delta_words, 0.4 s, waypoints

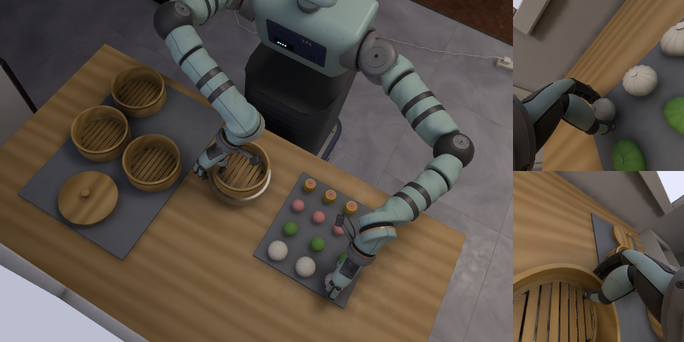R -41 1044 507, 7 100 1, -94 6 -33, 28, tips 13 19 104, 18 59 105, 4 60 105. L 267 1086 240, 0 100 0, 50 0 86, 38, tips 13 -13 105, 17 -64 105, 3 -64 105. Base. Camera 1916, 6 89 44, 100 -7 0

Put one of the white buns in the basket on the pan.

R left 31 up 59 away 8t500500500i500500500m500500500 L left 39 up 56 away 41 ccw 7 close 17t500487498i500507499m500505499 B500500500
